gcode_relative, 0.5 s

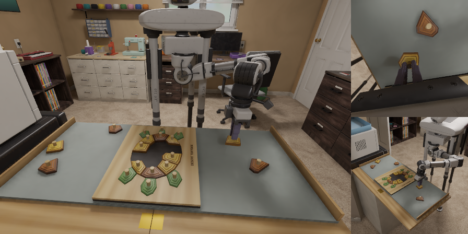R 671 104 93, 0 0 -100, 98 -20 0, 12. Base. Camera 1147 -193 449, -86 14 -48, 16 99 1

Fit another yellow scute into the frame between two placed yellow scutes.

G91 G1 X-5.2 Y-128.0 Z0.1 A-0.1 B0.3 C-26.1 S0.0
